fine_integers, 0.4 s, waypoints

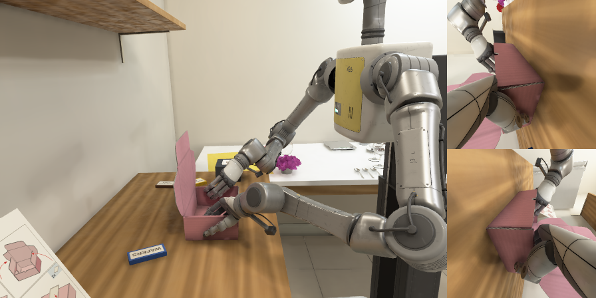R 570 -66 46, 77 -8 -63, 16 98 8, 4, tips 17 41 132, 24 60 132, 6 63 133, -12 65 130. L 580 166 28, 79 2 -61, -1 100 2, 4, tips 17 -38 134, 24 -59 134, 7 -59 135, -11 -60 131. Base. Camera 525 1009 489, 0 -97 -25, -100 2 -5
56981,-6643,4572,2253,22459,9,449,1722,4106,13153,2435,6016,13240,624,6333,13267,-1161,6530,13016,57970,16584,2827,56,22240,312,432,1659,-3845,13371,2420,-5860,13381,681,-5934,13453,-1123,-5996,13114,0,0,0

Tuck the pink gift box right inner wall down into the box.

57243,-6619,4281,2170,22570,-220,11,1621,6802,11856,2305,5119,12879,635,5915,13161,-1070,5978,12944,57916,16362,2558,228,21975,-10,0,1759,-6944,11970,2318,-5207,13090,611,-5257,13099,-1106,-5710,12948,2,2,-1
